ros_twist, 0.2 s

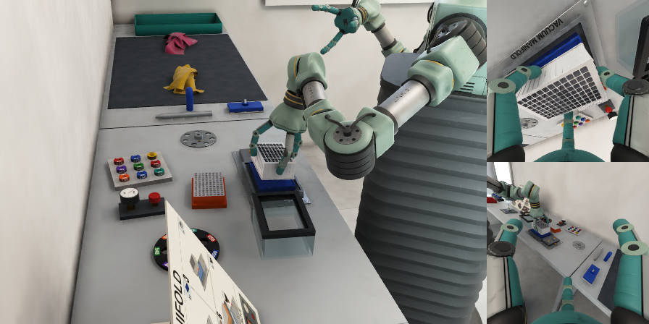R 396 -209 290, 38 92 -7, 87 -38 -30, 142, tips 0 -82 147, 71 41 147, -71 41 147. L 416 321 82, 22 19 -96, -50 86 6, 92, tips 0 55 147, 47 -26 147, -47 -26 146. Base. Camera 152 1350 683, 28 -82 -50, -94 -33 2

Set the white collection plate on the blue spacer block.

right_twist: {linear: {x: 0.000, y: 0.000, z: 0.000}, angular: {x: 0.00, y: 0.00, z: 0.00}}
right_gripper: {position: 0.142}
right_thumb: {thumb_x: 0.000, thumb_y: 0.000, thumb_z: 0.000}
right_index: {index_x: 0.000, index_y: 0.000, index_z: 0.000}
right_middle: {middle_x: 0.000, middle_y: 0.000, middle_z: 0.000}
left_twist: {linear: {x: 0.009, y: 0.005, z: -0.018}, angular: {x: 0.00, y: 0.00, z: 0.00}}
left_gripper: {position: 0.077}
left_thumb: {thumb_x: 0.000, thumb_y: 0.000, thumb_z: 0.000}
left_index: {index_x: 0.000, index_y: 0.000, index_z: 0.000}
left_middle: {middle_x: 0.000, middle_y: 0.000, middle_z: 0.000}
cmd_vel: {linear: {x: 0.000, y: 0.000}, angular: {z: 0.00}}
